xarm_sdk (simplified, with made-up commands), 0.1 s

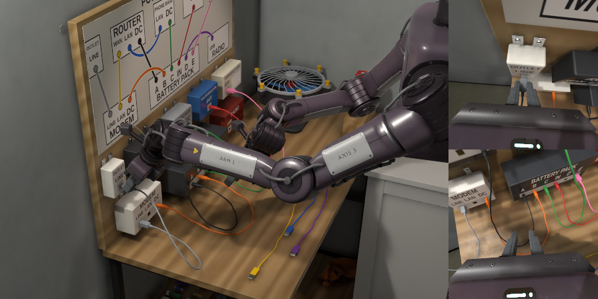R 542 -65 145, 51 -25 -82, -43 -90 0, 24. L 762 111 199, 56 -8 -83, -15 -99 0, 14. Base. Camera 150 1329 1085, 25 -83 -50, -96 -28 -1
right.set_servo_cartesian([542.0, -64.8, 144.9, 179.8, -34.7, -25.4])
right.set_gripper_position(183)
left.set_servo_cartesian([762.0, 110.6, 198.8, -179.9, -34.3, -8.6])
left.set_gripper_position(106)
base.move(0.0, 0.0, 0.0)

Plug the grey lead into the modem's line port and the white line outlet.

right.set_servo_cartesian([542.2, -64.8, 144.8, 179.7, -34.8, -25.3])
left.set_servo_cartesian([768.8, 109.7, 199.7, -179.8, -35.0, -8.2])
left.set_gripper_position(1)
base.move(-0.1, 0.0, 0.0)
